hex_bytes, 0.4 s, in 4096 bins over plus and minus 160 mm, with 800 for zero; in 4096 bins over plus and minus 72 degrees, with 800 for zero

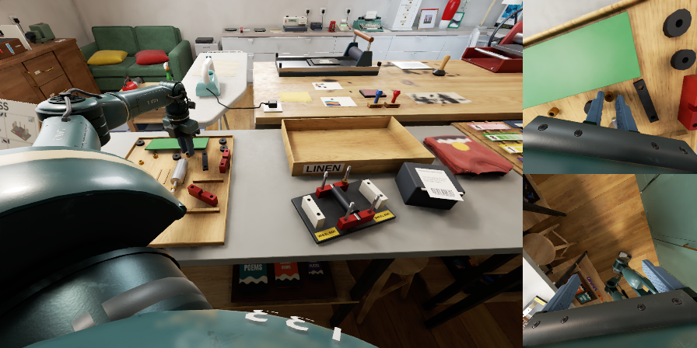R 463 236 -105, -1 100 -1, -16 -1 -99, 110. L -260 458 631, -1 100 0, 89 0 -46, 22. Base. Head 41 42. Camera 1330, 0 67 74, 100 0 0

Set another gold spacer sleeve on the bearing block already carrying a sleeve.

800800800800800800000801801868800800800CD4800800800800800
